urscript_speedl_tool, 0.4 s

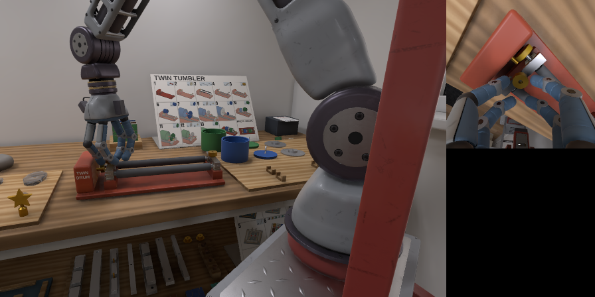R -255 209 610, 9 99 -4, 45 0 89, 30, tips 18 -23 147, 18 23 147, -18 14 144, -18 -15 145. Base. Camera 290, 1 28 96, 100 -3 0

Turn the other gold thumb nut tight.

speedl(in_tool([0.013, 0.032, -0.005, -0.28, -0.13, -2.03]), a=5)
rq_move(196)
set_thumb([0.000, 0.005, 0.000])
set_index([0.000, -0.004, 0.000])
set_middle([0.000, 0.003, 0.001])
set_ring([0.000, -0.006, 0.002])
set_base([0.000, 0.000, 0.000])
